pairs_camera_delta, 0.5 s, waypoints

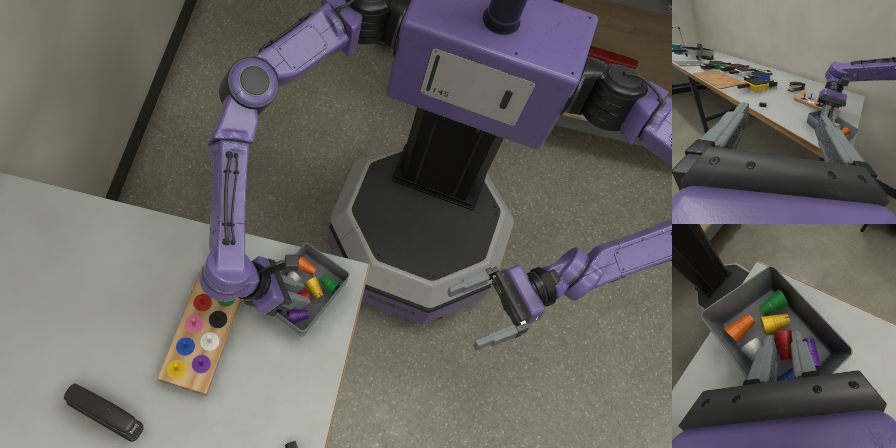R -72 136 1594, 56 25 79, 37 78 -50, 23. L 228 159 1443, -93 34 -16, -38 -83 41, 94. Camera 1530, 7 -42 -90

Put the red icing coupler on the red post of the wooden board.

R: position x=+0 y=-2 z=-4 rotation rx=-0.1 ry=+0.0 rz=+0.0 grip=-8 | L: position x=+0 y=+0 z=+0
